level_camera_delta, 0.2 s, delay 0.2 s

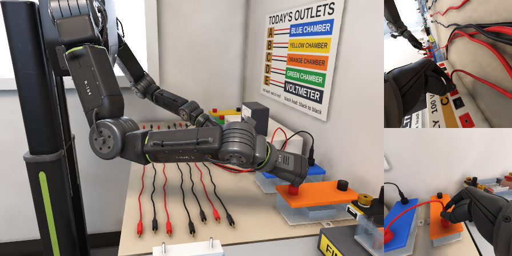R 241 293 577, 35 71 61, 91 -11 -40, 0, tips 16 34 104, 15 49 106, 6 37 54, -8 34 49, -18 34 44. L 136 366 969, 83 56 7, -8 0 100, 0, tips 16 -32 104, 14 -48 105, 6 -37 55, -8 -34 49, -18 -35 44. Base. Camera 410, 0 30 95, 100 0 0

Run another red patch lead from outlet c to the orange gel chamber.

R499512501500500501500t499514494i501483493m500500498r500501499l500501498 L512500503500500500500t497493498i501507498m500500500r500499499l500500500 B500500500
